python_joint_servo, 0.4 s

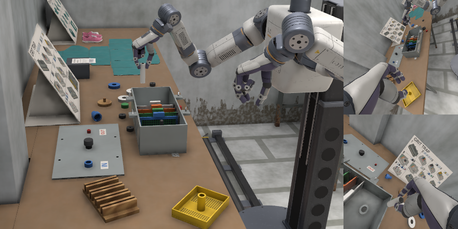R joints 48 21 -21 109 24 -111 28, 587 -189 202, 1 0 -100, 100 -2 1, 7, tips 15 31 124, 16 59 125, 7 45 63, -10 43 56, -22 41 51. L joints 103 97 -73 100 120 -92 -40, 381 480 318, 0 0 -100, -65 76 0, 24, tips 15 -28 124, 24 -66 125, 6 -66 125, -10 -40 66, -21 -39 60. Torso joints 655. Base. Camera 792 1525 752, -17 -90 -40, -98 18 3
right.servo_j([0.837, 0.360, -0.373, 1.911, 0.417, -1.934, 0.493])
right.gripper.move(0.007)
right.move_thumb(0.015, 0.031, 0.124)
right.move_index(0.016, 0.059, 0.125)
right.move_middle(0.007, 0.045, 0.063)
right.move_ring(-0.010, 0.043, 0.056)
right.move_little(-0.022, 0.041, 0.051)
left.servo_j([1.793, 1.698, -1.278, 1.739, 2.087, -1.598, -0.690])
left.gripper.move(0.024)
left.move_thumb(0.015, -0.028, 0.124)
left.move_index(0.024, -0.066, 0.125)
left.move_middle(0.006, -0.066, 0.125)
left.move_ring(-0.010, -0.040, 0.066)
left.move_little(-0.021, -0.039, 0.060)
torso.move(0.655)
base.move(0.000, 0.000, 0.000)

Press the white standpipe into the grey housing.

right.servo_j([0.763, 0.283, -0.481, 2.010, 0.322, -1.969, 0.606])
right.gripper.move(0.000)
right.move_thumb(0.018, 0.051, 0.118)
right.move_index(0.019, 0.040, 0.117)
right.move_ring(-0.010, 0.043, 0.055)
right.move_little(-0.021, 0.041, 0.051)
left.servo_j([1.793, 1.697, -1.278, 1.740, 2.086, -1.598, -0.689])
left.move_index(0.023, -0.067, 0.125)
left.move_ring(-0.010, -0.041, 0.065)
